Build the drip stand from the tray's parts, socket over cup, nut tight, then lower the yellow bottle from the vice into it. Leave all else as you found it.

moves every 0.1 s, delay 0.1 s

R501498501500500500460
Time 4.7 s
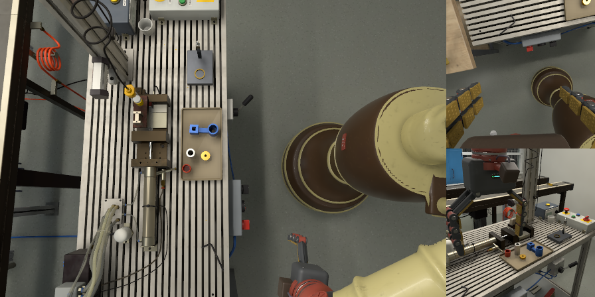C581 R536672209499600501513500599132e616566267

R499500504500499500460
R494503508500498500460
R487508515500496500500
R479512521500494500500
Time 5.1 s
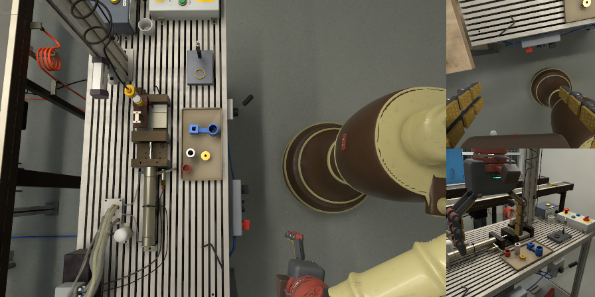C581 R534673211500600501511499599129e615566267

R472516528500492500460
R467519532500490501460
R466521535500489501460
R465521535500489501460
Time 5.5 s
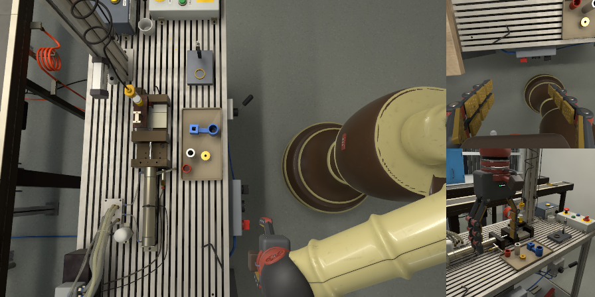C581 R521681222500600500498500600096e608569268

R465521535500489501460
R465521534500489501461
R465520534500489501500
R465520535500489501500
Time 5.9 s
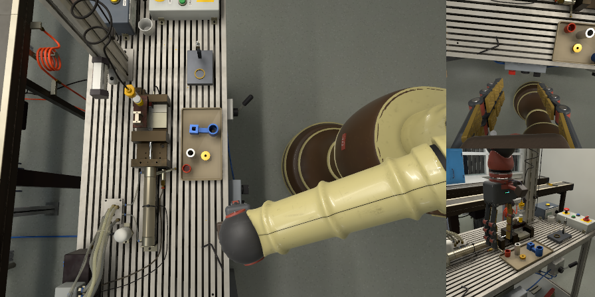C581 R507690236500600500482500598059e597575271

R465521535500490501500
R465521535500490501500
R465521535500489501500
R465521535500489502500
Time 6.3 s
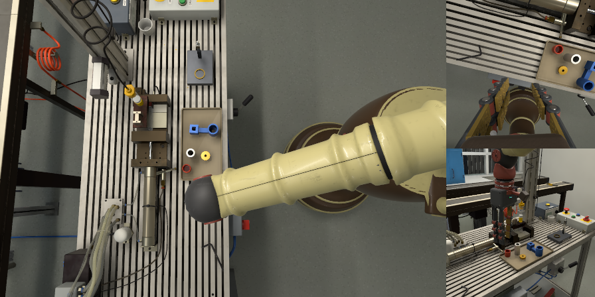C581 R492700250501600500468501595043e585582274

R465521534500489502500
R465520534501489501500
R467519532501490501500
R470518529500491501500
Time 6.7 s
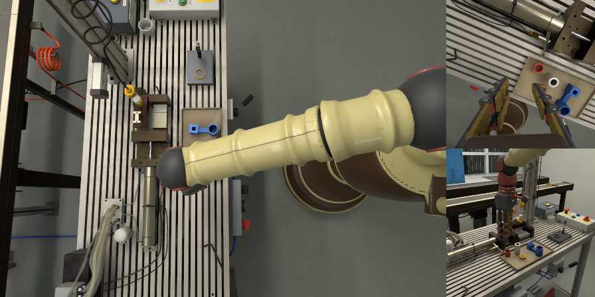C581 R477709264501600500453500588043e572592279

R479516521500493501500
R489514512
R497509505
R501503501500500502500
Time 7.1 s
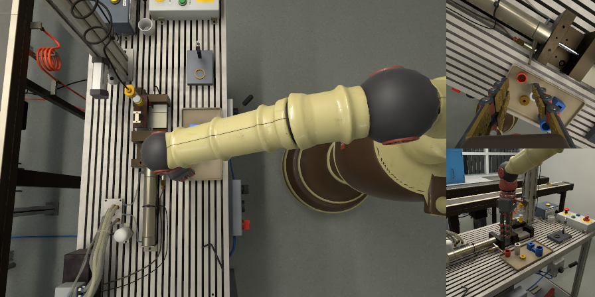C581 R469716272501600500447501585043e564601283

hold
hold
hold
hold
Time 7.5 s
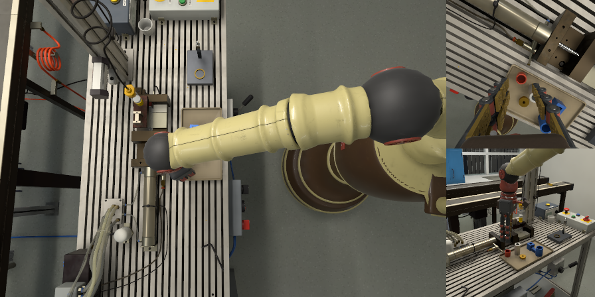C581 R469717272500600500447500584043e564601283

R501498501
R502496501
hold
hold
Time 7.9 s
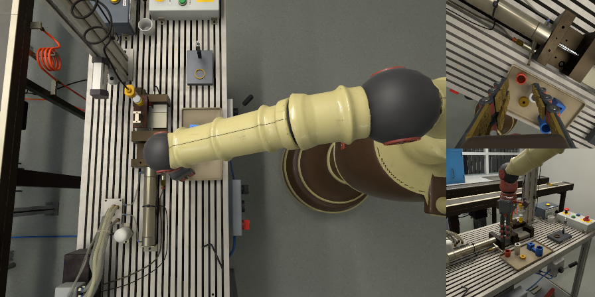C581 R469717272500600500447500585043e564601283

hold
R501500501
R502506502
R502514503
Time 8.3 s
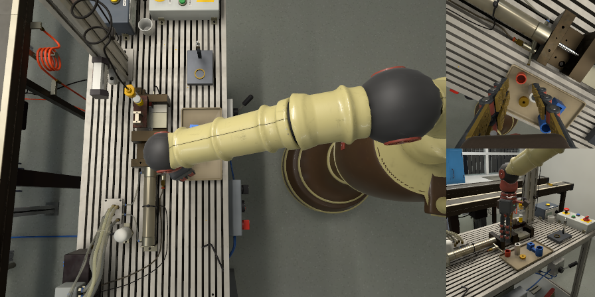C581 R469717272500600500447500585043e564601283

R502524503
R502530502
R502532501
R501528501500500500460
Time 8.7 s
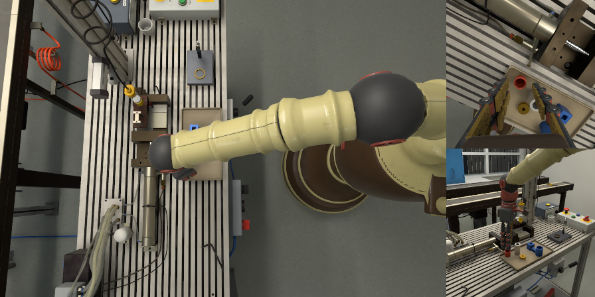C581 R469728272500600500447500585043e562605283

R502521501500500500460
R502514501500500500460
hold
R501501501
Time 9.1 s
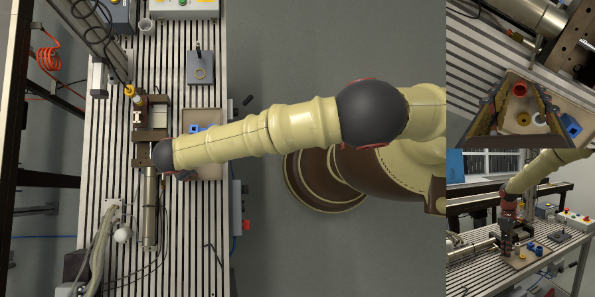C581 R469737272501600500447500585042e559610283

R501498501500500501460
hold
hold
hold
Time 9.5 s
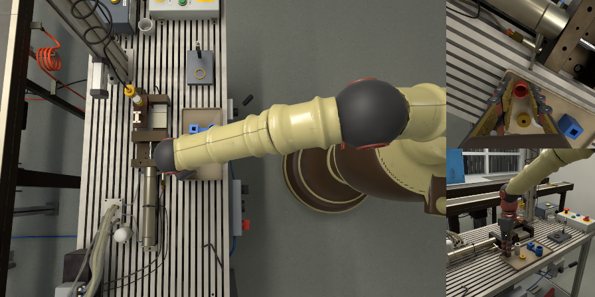C581 R469737272500600500447500584026e559611283

hold
hold
R501490500
R501479501
R501463503
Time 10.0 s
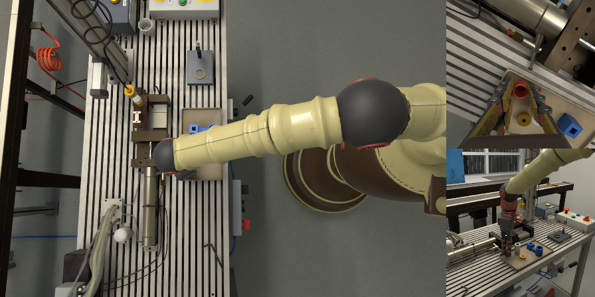C581 R469735272500600500447500585026e559610283

R503456509
R504461525500501500500
R505474543500502499500
R506487555499503499500
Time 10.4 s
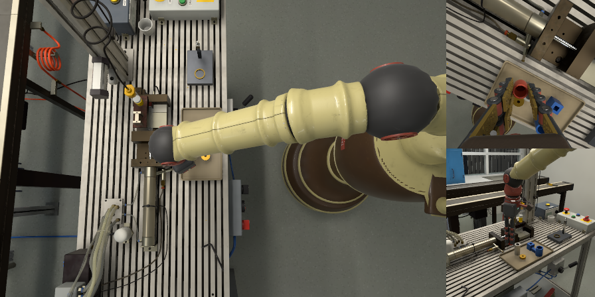C581 R470720279499600500447499585026e564602285

R506494558500503500500
R507499558500503500500
R507499558501503500500
R507500558501503500500
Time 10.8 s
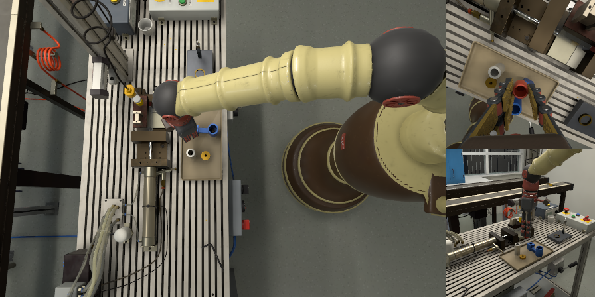C581 R472718302500600499451501587026e566599296

R507502558501503500500
R507503558500504500500
R507503558500504500500
R507502558501503500500
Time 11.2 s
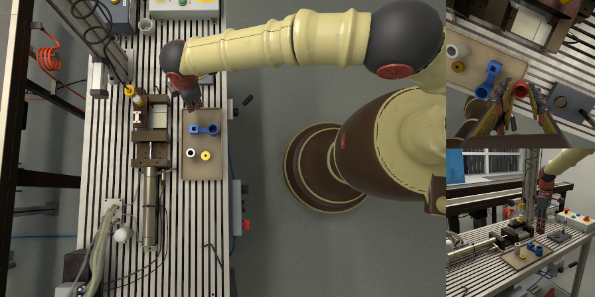C581 R475720326500600499455501590026e566600308

R507502557501503500500
R507503554501503500500
R506504549501503501500
R504508533
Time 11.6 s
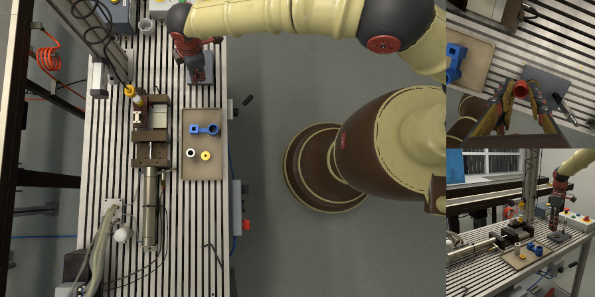C581 R477722349500600499459501591026e566603319

R503512516
R501509503501500500500
hold
hold
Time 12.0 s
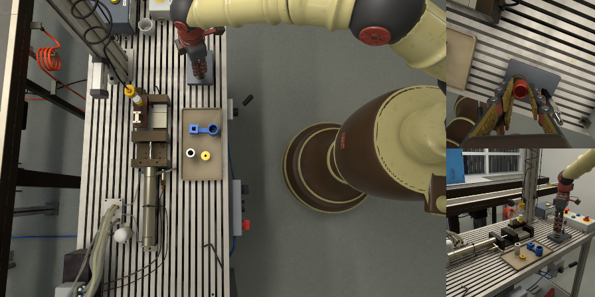C581 R478726356500600500460500592026e566606324

hold
hold
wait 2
R501498499
hold
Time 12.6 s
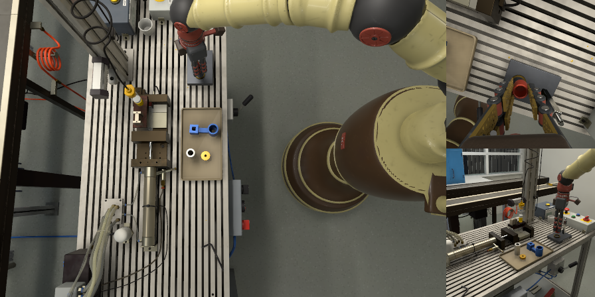C581 R478726356500600500460500592026e566606324

hold
R503502498
R504506497501500501500
R504509496
R503508497
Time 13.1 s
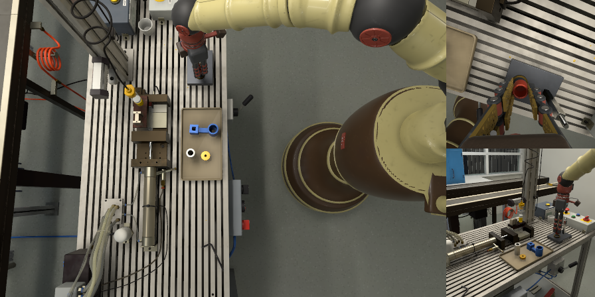C581 R478727355500600500460500592026e566606324

R502507499
R501506500
R501505500
R501504499
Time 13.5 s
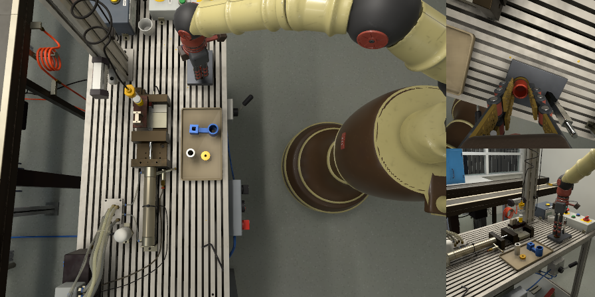C581 R479731355499600501460499592026e565607324

hold
hold
hold
R501498500500500500514
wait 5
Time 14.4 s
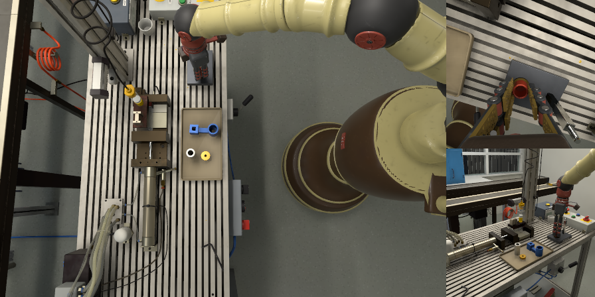C581 R479733354499600501460499592026e565608324

hold
hold
hold
hold
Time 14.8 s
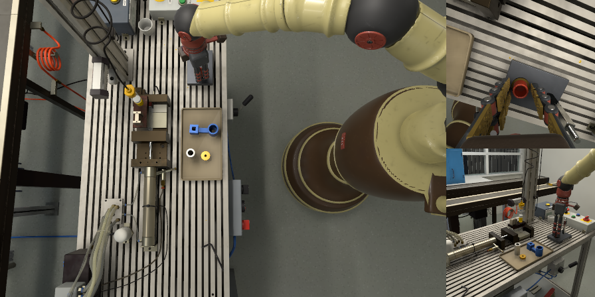C581 R479732354499600501460499592040e565608324

R501494499
R501486498
R500478488500501500503
R500475473500502500500
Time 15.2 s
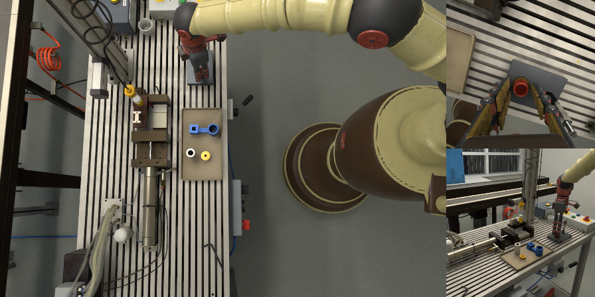C581 R478731354499600501460499592040e565607323

R498477457500503500500
R497484446500503500500
R497490441500503500500
R497492441500504499500
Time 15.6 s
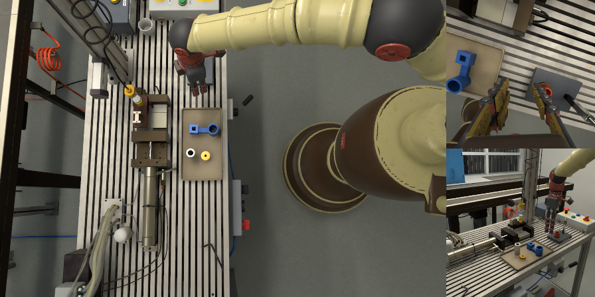C581 R477722336499600501464499593043e568601315

R497491442500504499500
R497491442499504500500
R496491442499503500500
R497491443499503500500
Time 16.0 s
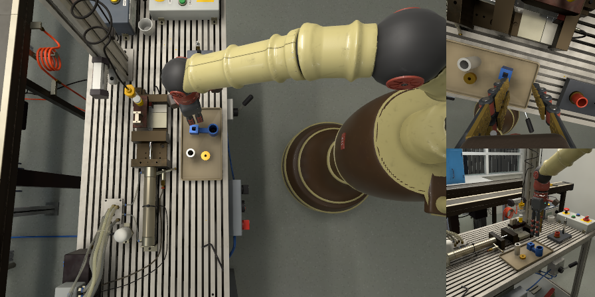C581 R475719312499600501469498595043e568598303

R497492444499504500500
R497491448499504500500
R498496459499503500500
R499504475
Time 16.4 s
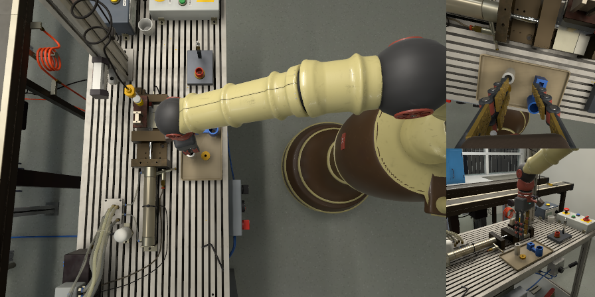C581 R473716289499600502474498597043e568597292

R500507489
R501503497
hold
hold
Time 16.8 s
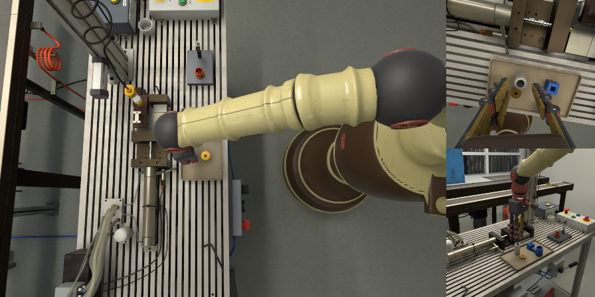C581 R473719284500600501475499597043e566599288

hold
hold
hold
R501498502
hold
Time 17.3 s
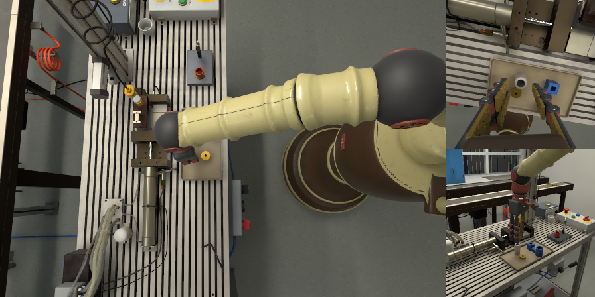C581 R473719284499600501475499597043e567599288

R501498502
hold
hold
R502502501500502500500
R502506500500504500500
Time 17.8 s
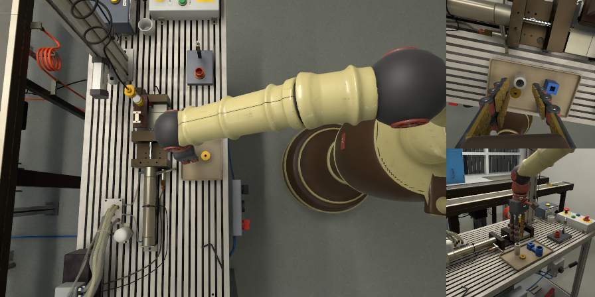C581 R473719284499600501475499597043e567599289

R502513500500506500500
R501517500500508501500
R502520501
R502519501500502500460
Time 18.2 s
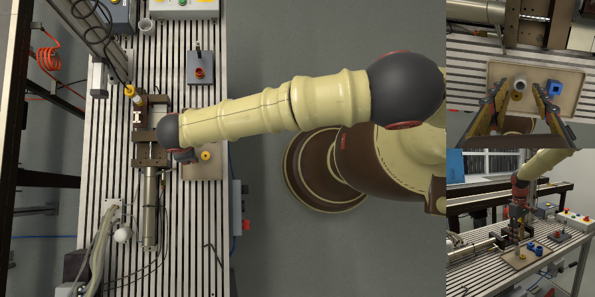C581 R473723284500600501481499598043e565601288

R502515501500501500460
R501511501500500500460
hold
hold
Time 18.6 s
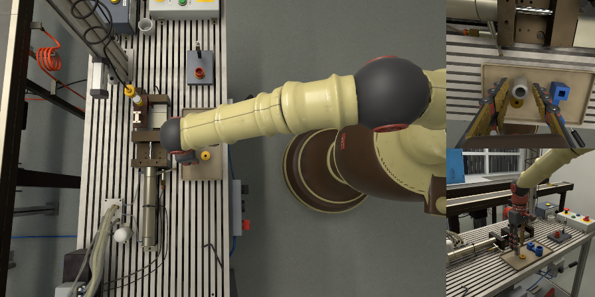C581 R473731284500600501485499599043e563604288

R501497500500500501461
hold
hold
hold
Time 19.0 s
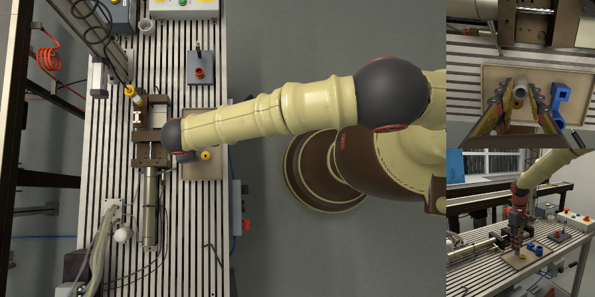C581 R473732284499600501485499599026e563604288

R501490502
R501481504
R501469514
R503465526500501500500
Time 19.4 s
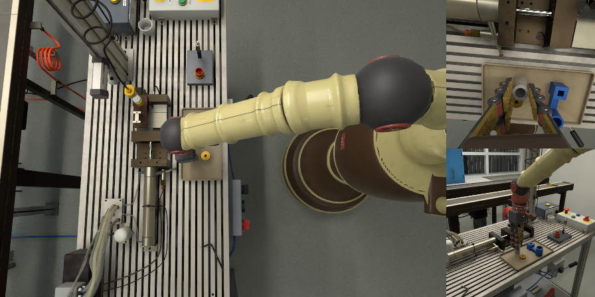C581 R473728284499600501485499599025e564603288

R502467541
R503476550500502499500
R502481555
R502481555500501500500
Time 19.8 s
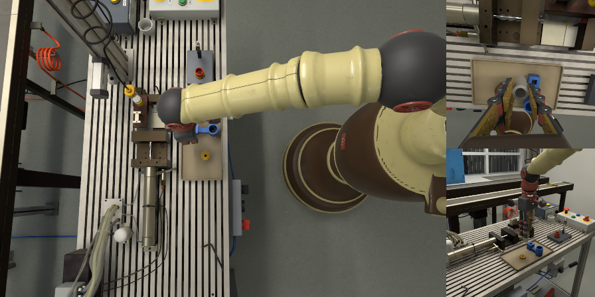C581 R474716299499600501486499599025e568597296

R502480554500501500500
R503480554
R503480555501501500500
R503480555501502500500
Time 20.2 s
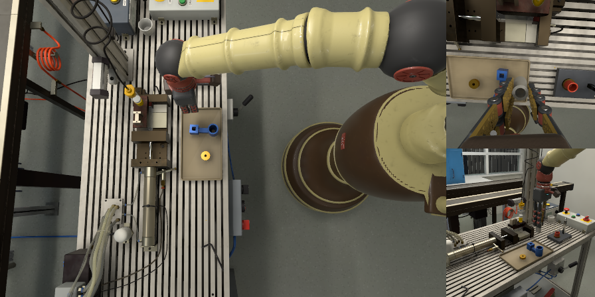C581 R474709321499600500488500599025e570595306

R502480555
R502481555
R502481554500501500500
R502480553500502501500
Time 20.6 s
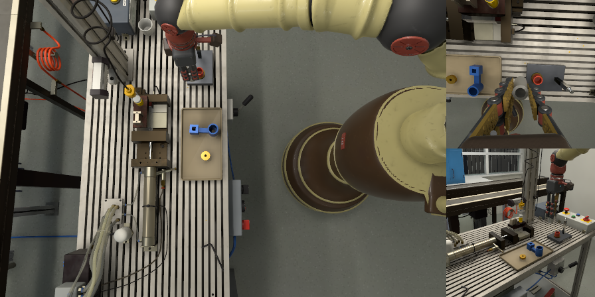C581 R475702344500600501489499599025e571596316

R503481551
R503483546501501500500
R502492533
R501499519
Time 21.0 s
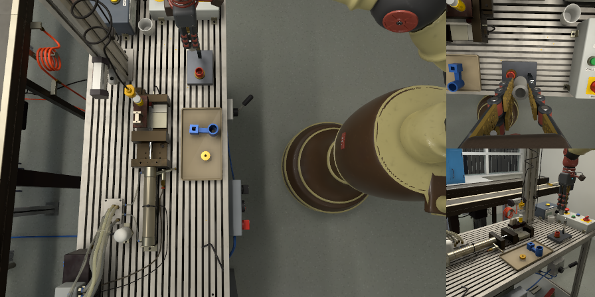C581 R475695365499600500491500600025e571598326

R501502507
hold
hold
hold
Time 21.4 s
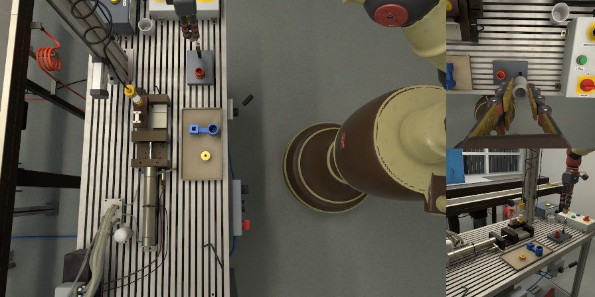C581 R475695371500600501492499600025e570600329

hold
hold
R501498498
R501498497
hold
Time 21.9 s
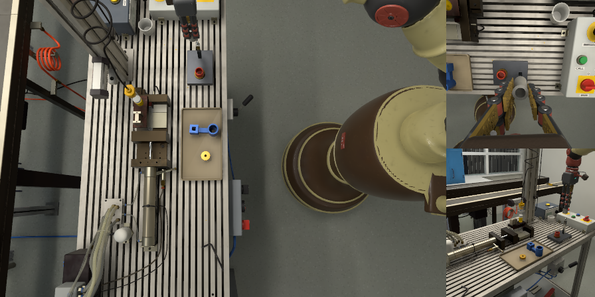C581 R475695371500600501492499600025e570600329

hold
hold
R506502500500500501500
R510506500
R511510500
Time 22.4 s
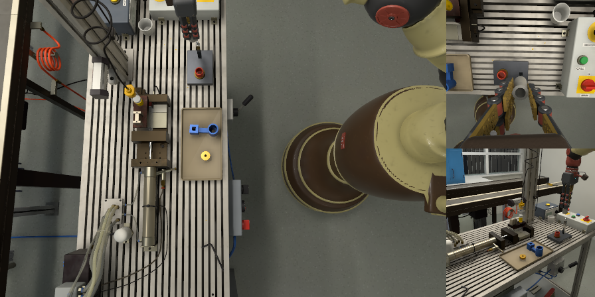C581 R476696370499600501492499600025e571600329

R508511500
R504515499
R501515499
R501514499
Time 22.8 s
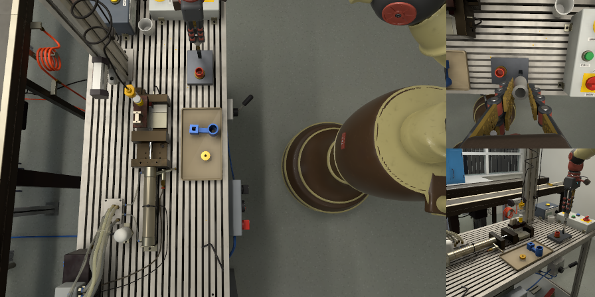C581 R479701371499600501492499600025e572599329

R502514499
R502516499
R502520499
R501526499
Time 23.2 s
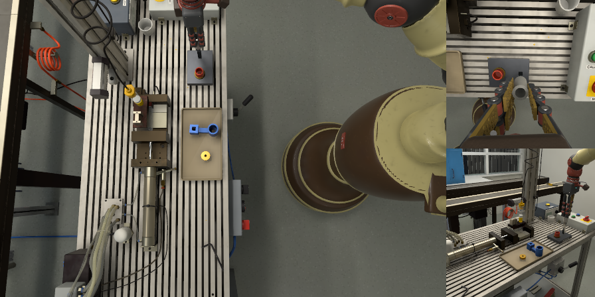C581 R479708371499600501492499600025e570602330

R501530499
R501530499
R501527499
R501519499
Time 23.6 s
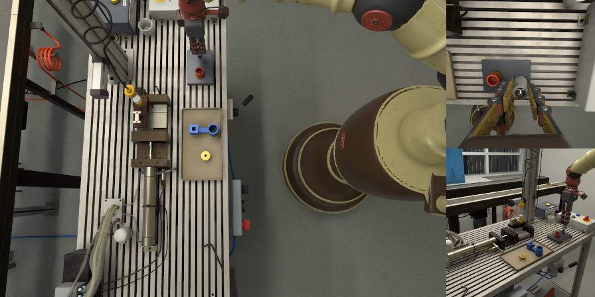C581 R479721371499600501492499600025e567607331

R501512499
hold
R502500498
hold
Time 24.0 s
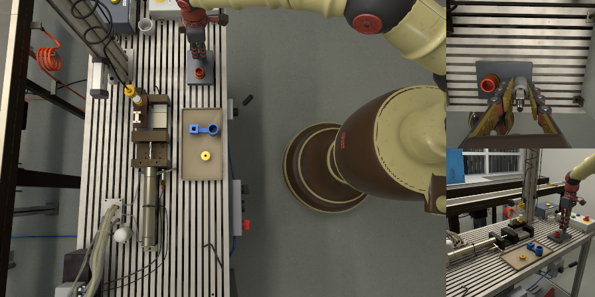C581 R479727371499600501491499600025e566610331

R501499499
R501499499500500500514
hold
hold
